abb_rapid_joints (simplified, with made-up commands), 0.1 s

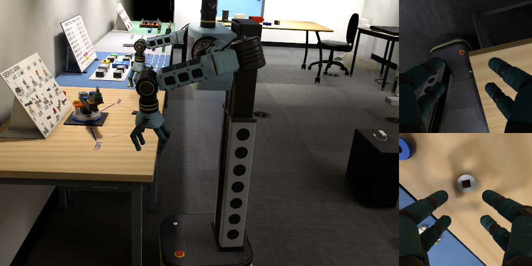R joints 109 104 -124 92 -97 70 118, 334 -596 54, 7 -5 -100, 60 80 0, 40, tips 19 -28 131, 19 28 131, -19 28 131, -19 -28 131. L joints 52 114 -69 122 -74 73 -14, 282 439 135, -6 -17 -98, 94 -35 0, 54, tips 19 35 131, 19 -35 131, -19 -35 131, -19 35 131. Torso joints 699. Base. Camera 315 1659 674, -14 -92 -37, -99 13 6
T_ROB_R: MoveAbsJ [108.6,103.8,-124.1,91.9,-97.3,69.8,117.9], v10, fine, tool0;
T_ROB_R: g_MoveTo 40.1;
T_ROB_R: Set_thumb [18.6,-28.4,131.1];
T_ROB_R: Set_index [18.6,27.9,131.5];
T_ROB_R: Set_middle [-18.6,27.8,131.2];
T_ROB_R: Set_ring [-18.6,-27.5,131.4];
T_ROB_L: MoveAbsJ [52.3,114.4,-68.7,122.0,-73.7,72.8,-14.1], v10, fine, tool0;
T_ROB_L: g_MoveTo 54.3;
T_ROB_L: Set_thumb [18.6,35.3,131.3];
T_ROB_L: Set_index [18.6,-35.3,131.4];
T_ROB_L: Set_middle [-18.6,-35.2,131.4];
T_ROB_L: Set_ring [-18.6,34.8,131.2];
Set_torso [699.0];
Set_base [0.0,0.0,0.0];

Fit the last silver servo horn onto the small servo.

T_ROB_R: MoveAbsJ [108.0,103.0,-125.8,91.2,-96.8,67.5,118.0], v80, fine, tool0;
T_ROB_R: Set_index [18.6,28.0,131.4];
T_ROB_R: Set_middle [-18.6,27.7,131.1];
T_ROB_R: Set_ring [-18.6,-27.6,131.4];
T_ROB_L: Set_thumb [18.6,34.6,131.5];
T_ROB_L: Set_index [18.6,-35.3,131.5];
T_ROB_L: Set_middle [-18.6,-35.3,131.5];
T_ROB_L: Set_ring [-18.6,35.1,131.2];
Set_base [0.1,-0.1,0.0];
